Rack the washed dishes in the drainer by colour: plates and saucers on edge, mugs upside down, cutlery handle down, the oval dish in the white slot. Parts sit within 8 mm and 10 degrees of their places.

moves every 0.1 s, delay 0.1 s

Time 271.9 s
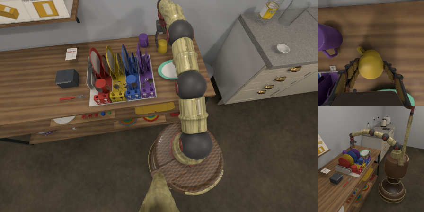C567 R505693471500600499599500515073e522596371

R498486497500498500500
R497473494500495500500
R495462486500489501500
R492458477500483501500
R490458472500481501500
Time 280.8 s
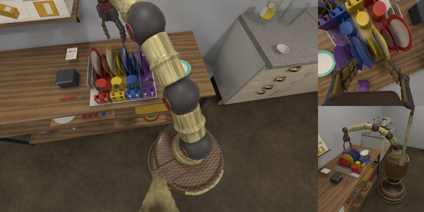C567 R435645433499600500404499527091e492568345

R527515552512499497500
R528518550513500497500
R528524547514500496500
R529528545515500496500
R529533541515500495500
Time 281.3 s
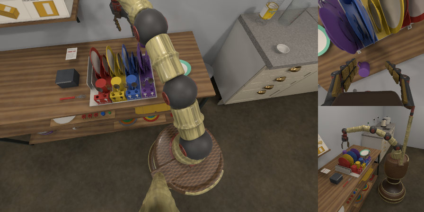C567 R448655459504598520403499525091e495576352

R530536538515501495500
R530538536512501496500
R529538535509501497500
R526539532
R523538527
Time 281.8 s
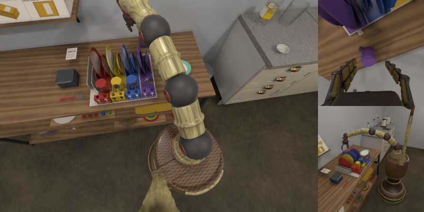C567 R460671477510592537403500526091e497583358

R514524516
R506509505
hold
hold
hold
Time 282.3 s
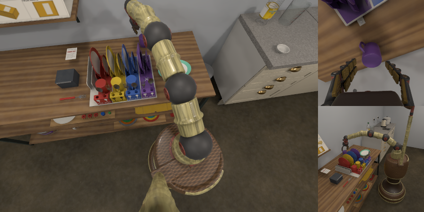C567 R466681484511592539404500526091e499592362

hold
R501500499
R501500498
hold
hold
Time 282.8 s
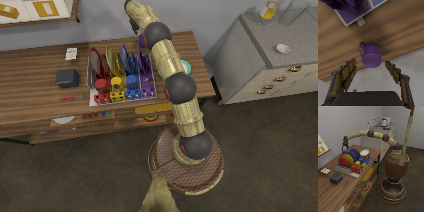C567 R466682484511591539404500526091e499592363

hold
R500508501500498500500
R499517503501496500500
R500521504500496500500
R501516506501497501500
R503513505
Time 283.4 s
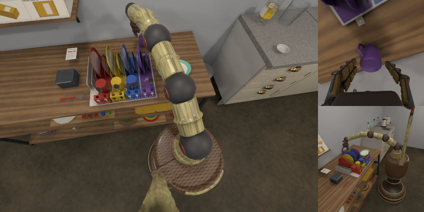C567 R466689486509591539402500522091e499597365

R503512505
R502506503
hold
R501497499
hold
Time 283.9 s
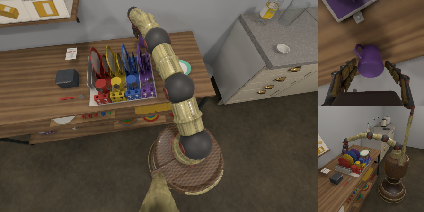C567 R466694488508591540402499521091e499600366

hold
hold
R501497499
R501496498
hold
hold
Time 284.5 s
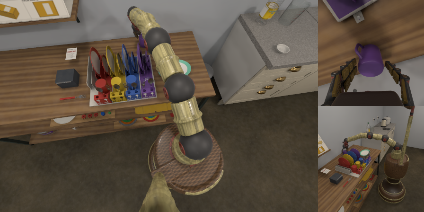C567 R466693488508591540402499521091e499600366

hold
R501498499500500500460
R501498499500500500460
R501498499500500500460
hold
R501498499500500500460
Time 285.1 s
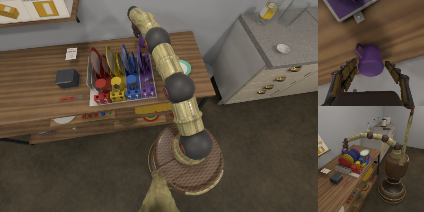C567 R466693488508591540402500521088e499600366

R501498498500500500460
R501498498500500500490
R501498498500500500490
R501498499500500500490
hold
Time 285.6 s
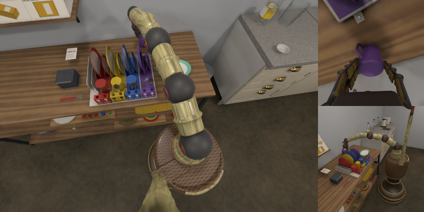C567 R466693488508591540402500521074e499600366

R501497499
R502486498
R505473495
R517466486
R532472474
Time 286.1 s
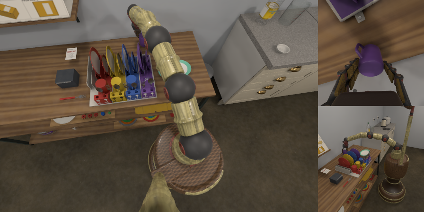C567 R468687486508591540402500521073e501592363

R542478467499500500500
R544481465498500500500
R541483462497501499500
R536484459497501499500
R530483454497502499500
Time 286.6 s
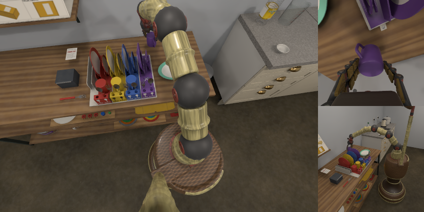C567 R487678470508592539402500521073e512568350

R526484451497502499500
R521484448497502499500
R517485447497502499500
R514485446498503499500
R512485445498503499500
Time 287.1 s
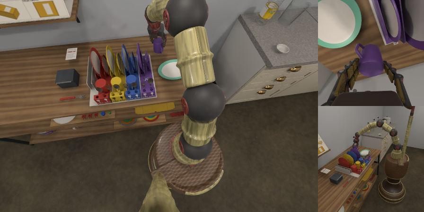C567 R499670445510593536403501524073e519551331

R510486444498503499500
R507486444498504499500
R503487444499504500500
R500488444499504500500
R495491444499505500500
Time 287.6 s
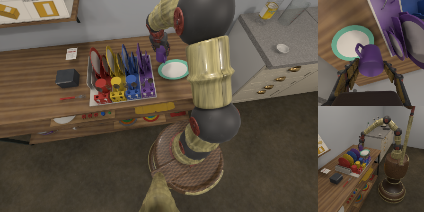C566 R503665420513593535404502530073e522541314

R488494446500505499500
R477499451500505499500
R466504458501506500500
R456509467501506501500
R452514474502505501500
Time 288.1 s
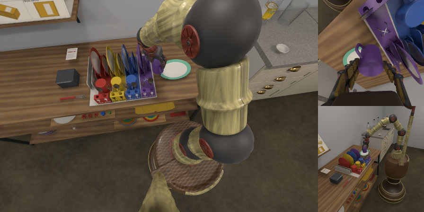C566 R493664394517592535408502539073e521537297

R458519482501504501500
R470524487501504501500
R484518493
R494507497
hold
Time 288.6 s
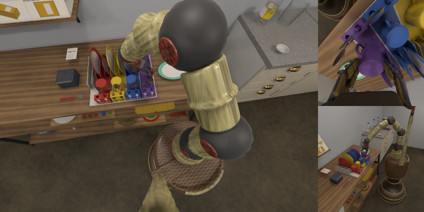C566 R478674386519591536411501545073e514541299

hold
R501502500
R500506501501500501500
R501508501
R501508501
